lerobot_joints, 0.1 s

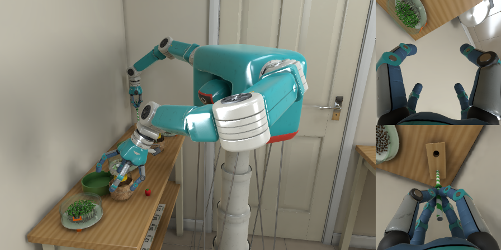R joints 41 97 -91 56 130 -56 10, 246 -789 1007, -2 -4 -100, 59 -81 2, 4, tips 0 -9 123, 10 0 124, 0 8 123, -7 0 123. L joints 72 55 -81 117 -133 65 -111, 499 167 1077, 55 -14 -83, -78 28 -56, 93, tips 0 53 123, 52 0 123, 0 -53 123, -53 0 123. Torso joints 610. Base. Camera 564 886 1492, -34 -87 -35, -93 37 0
{"right_j1.pos": 40.9, "right_j2.pos": 97.3, "right_j3.pos": -90.7, "right_j4.pos": 56.3, "right_j5.pos": 130.0, "right_j6.pos": -56.1, "right_j7.pos": 10.0, "right_grip.pos": 3, "right_thumb_x.pos": 0.0, "right_thumb_y.pos": -8.7, "right_thumb_z.pos": 123.1, "right_index_x.pos": 9.7, "right_index_y.pos": 0.0, "right_index_z.pos": 123.7, "right_middle_x.pos": 0.0, "right_middle_y.pos": 8.3, "right_middle_z.pos": 123.2, "right_ring_x.pos": -7.4, "right_ring_y.pos": 0.0, "right_ring_z.pos": 123.1, "left_j1.pos": 72.1, "left_j2.pos": 55.5, "left_j3.pos": -80.5, "left_j4.pos": 117.4, "left_j5.pos": -133.3, "left_j6.pos": 65.0, "left_j7.pos": -110.8, "left_grip.pos": 74, "left_thumb_x.pos": 0.0, "left_thumb_y.pos": 53.1, "left_thumb_z.pos": 123.4, "left_index_x.pos": 52.3, "left_index_y.pos": 0.0, "left_index_z.pos": 123.1, "left_middle_x.pos": 0.0, "left_middle_y.pos": -53.2, "left_middle_z.pos": 122.9, "left_ring_x.pos": -53.0, "left_ring_y.pos": 0.0, "left_ring_z.pos": 122.9, "t1.pos": 609.6, "forward.pos": 0.0, "left.pos": 0.0, "turn_left.pos": 0.0}

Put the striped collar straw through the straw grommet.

{"right_j1.pos": 41.0, "right_j2.pos": 97.5, "right_j3.pos": -90.7, "right_j4.pos": 56.4, "right_j5.pos": 129.9, "right_j6.pos": -56.3, "right_j7.pos": 10.0, "right_grip.pos": 0, "right_thumb_x.pos": 0.0, "right_thumb_y.pos": 0.0, "right_thumb_z.pos": 118.3, "right_index_x.pos": -4.6, "right_index_y.pos": 0.0, "right_index_z.pos": 115.8, "right_middle_x.pos": 0.0, "right_middle_y.pos": -4.5, "right_middle_z.pos": 115.9, "right_ring_x.pos": 4.7, "right_ring_y.pos": 0.0, "right_ring_z.pos": 116.2, "left_j1.pos": 72.1, "left_j2.pos": 55.5, "left_j3.pos": -80.5, "left_j4.pos": 117.4, "left_j5.pos": -133.3, "left_j6.pos": 65.0, "left_j7.pos": -110.8, "left_grip.pos": 73, "left_thumb_x.pos": 0.0, "left_thumb_y.pos": 53.0, "left_thumb_z.pos": 123.5, "left_index_x.pos": 52.2, "left_index_y.pos": 0.0, "left_index_z.pos": 122.7, "left_middle_x.pos": 0.0, "left_middle_y.pos": -53.2, "left_middle_z.pos": 123.0, "left_ring_x.pos": -52.9, "left_ring_y.pos": 0.0, "left_ring_z.pos": 122.9, "t1.pos": 609.6, "forward.pos": -0.2, "left.pos": 0.0, "turn_left.pos": 0.0}
